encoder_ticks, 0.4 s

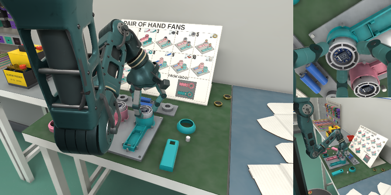R joints -40 -3 123 -41 -105 -122, 337 122 63, 0 -2 -100, -82 57 -1, 45, tips 0 -31 152, 28 16 152, -26 15 152. Torso joints 678. Base. Camera -22 -266 422, 59 62 -51, 72 -69 0
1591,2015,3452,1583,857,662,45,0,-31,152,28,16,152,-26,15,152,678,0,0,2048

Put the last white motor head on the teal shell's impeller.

1594,2010,3434,1588,874,674,31,0,-12,145,5,2,141,-2,1,140,678,0,0,2048
